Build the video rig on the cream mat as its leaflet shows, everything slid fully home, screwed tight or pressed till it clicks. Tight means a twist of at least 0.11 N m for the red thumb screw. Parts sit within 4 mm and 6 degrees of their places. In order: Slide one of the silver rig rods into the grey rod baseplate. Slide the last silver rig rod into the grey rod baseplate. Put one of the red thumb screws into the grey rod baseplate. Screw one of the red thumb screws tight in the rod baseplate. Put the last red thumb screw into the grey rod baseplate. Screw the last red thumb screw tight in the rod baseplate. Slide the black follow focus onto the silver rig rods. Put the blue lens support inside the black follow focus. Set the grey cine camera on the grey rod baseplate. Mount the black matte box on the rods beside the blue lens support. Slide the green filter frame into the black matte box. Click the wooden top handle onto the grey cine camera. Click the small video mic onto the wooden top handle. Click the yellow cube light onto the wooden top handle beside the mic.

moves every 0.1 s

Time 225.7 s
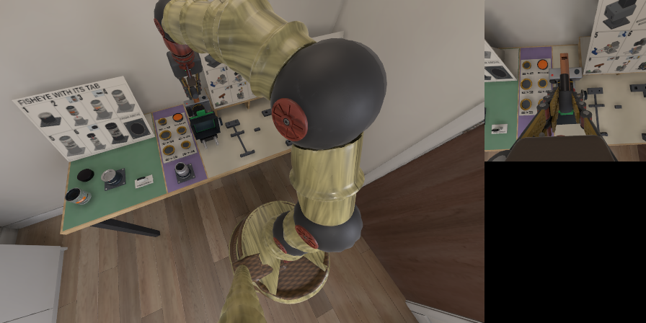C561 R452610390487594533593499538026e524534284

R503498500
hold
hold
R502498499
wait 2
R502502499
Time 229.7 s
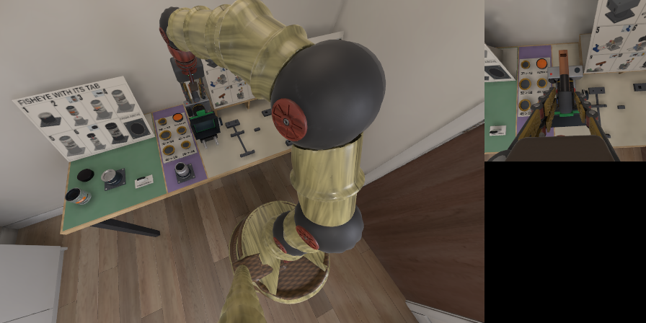C561 R453615390486593533593500537041e524534285

R505477491
R506468489
R509470490500500500515
R520481497501500500500
R533494505502500500500
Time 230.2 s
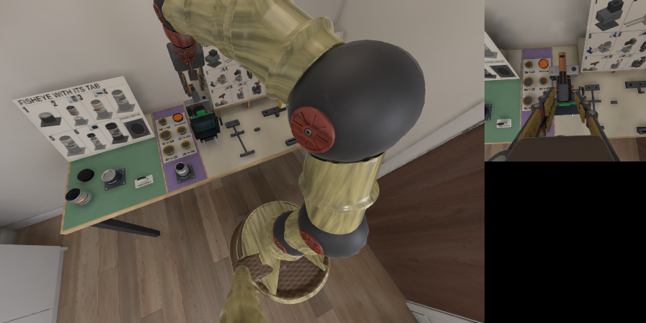C561 R457602387486593534593500537041e529532279

R542506512502500501500
R544515515502500501500
R545519516503500501500
R545519516504500501500
R546519516503500500500
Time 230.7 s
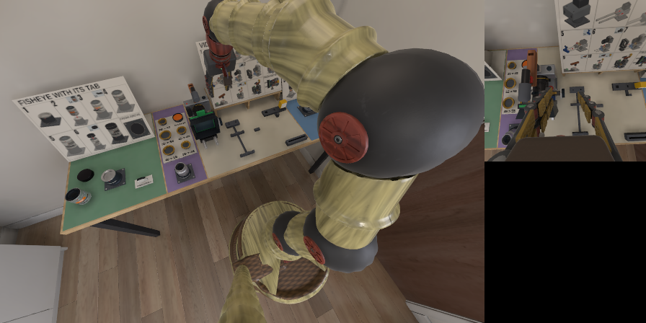C561 R478609394484591538593501538056e536531274

R546519516503500500500
R545520516503500501500
R545519516503500501500
R546518517503501500500
R546519517503501500500
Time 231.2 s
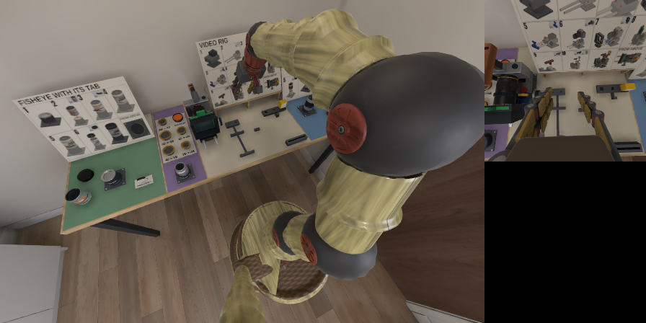C561 R504622404482589542593500538056e538532276

R545520516503500500500
R545520516504500500500
R545519516504501501500
R545519516503501501500
R545519516503500500500
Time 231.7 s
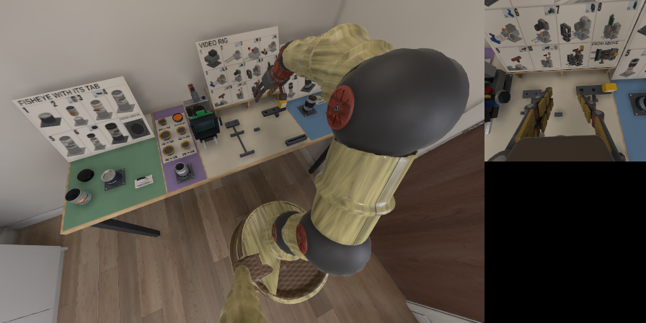C561 R529633413481586547593500538056e542535284

R545520516503500500500
R545520516503500500500
R544519517504500500500
R544519516504501501500
R543519515503501501500
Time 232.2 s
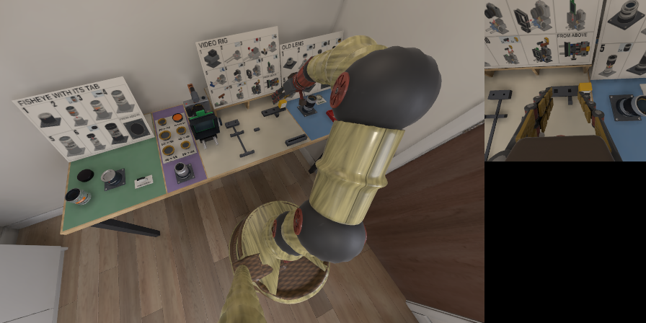C561 R553645423479583552592500538056e549541295

R537519516503500500500
R528519515
R513517512
R501514509501501500500
R496506505
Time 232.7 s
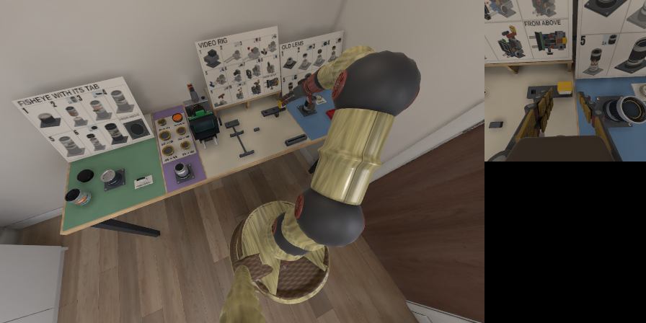C561 R565655430478582554592499538056e554547305

R498500500
hold
hold
R499499499
hold
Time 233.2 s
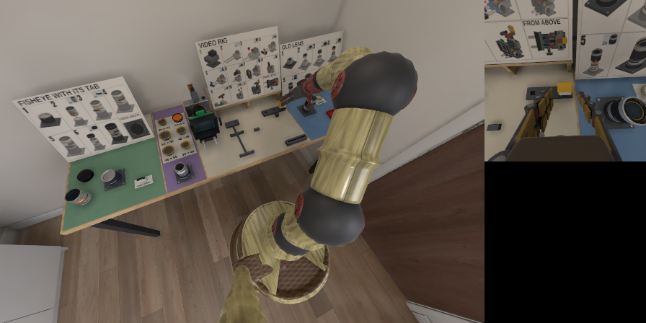C561 R565656431479581554593499538056e554547306

hold
hold
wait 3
R498498499
hold
R498498498
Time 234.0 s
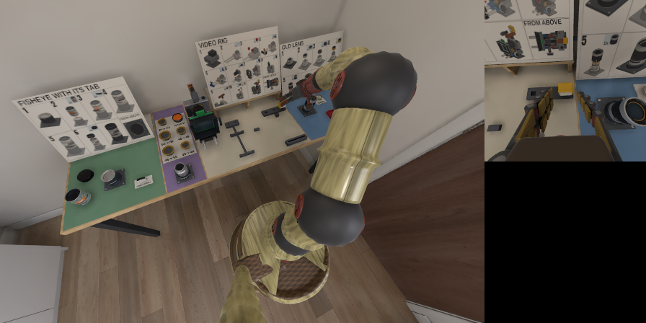C561 R564656431479581554593499538056e554547306

R499498498
hold
R500499500
R498506504
R496514510
R494520514500499499500
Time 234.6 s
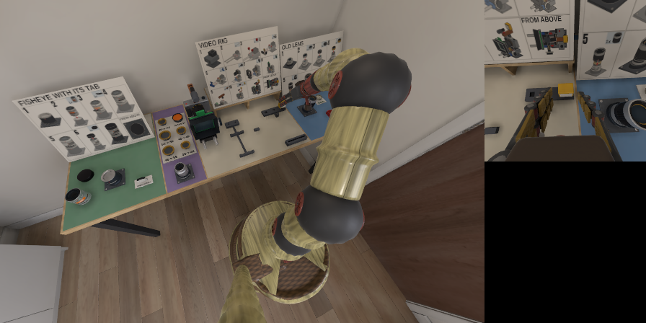C561 R564658432479581554593499538056e555549309

R494520515
R494517511
R495512508
R497505504
hold
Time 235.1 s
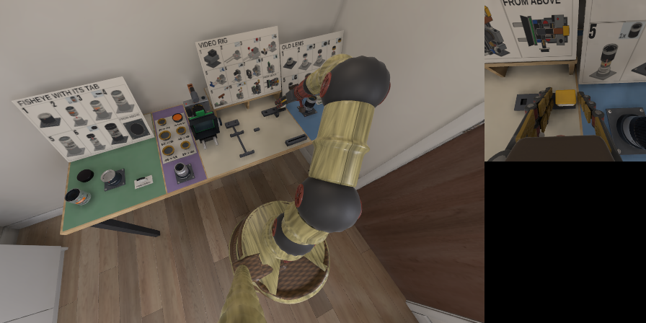C561 R561668439479582554592499539056e555555316

hold
R500498498501500500460
R500499499501500500460
R500499499500500500460
hold
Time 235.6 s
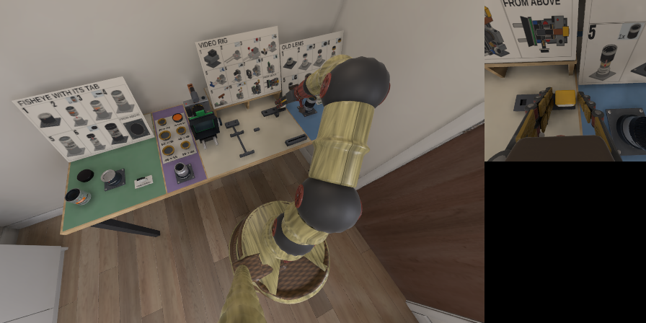C561 R561668439479581554592498539053e555555316

R499498498500500500460
R499498498500501500460
R499498499500500500490
R499498499500500500490
R500498499500500500490
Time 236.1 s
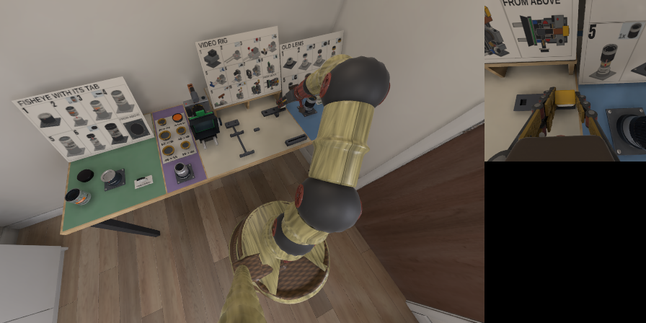C561 R561668439479581554592498538039e555555316

hold
hold
hold
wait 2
R499488499
R496478498
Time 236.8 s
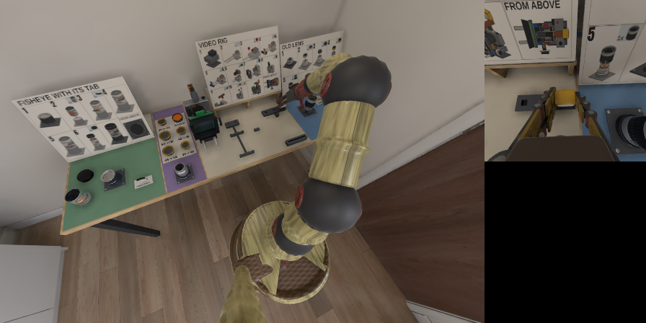C561 R561666439479581554592498538039e555554315

R484472495
R470473492
R459475491
R455476491
R454478490
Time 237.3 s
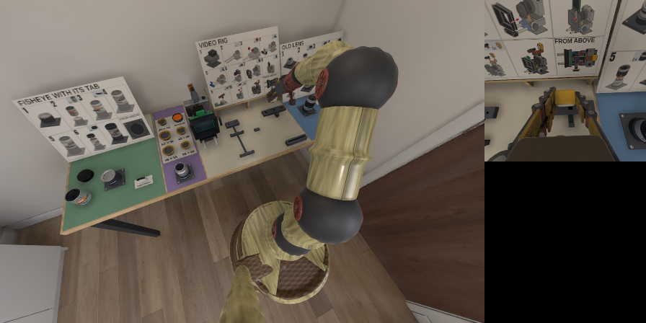C561 R543653435480582554592498538039e548546307

R454478489
R454477489
R453477489
R454477489
R454477490
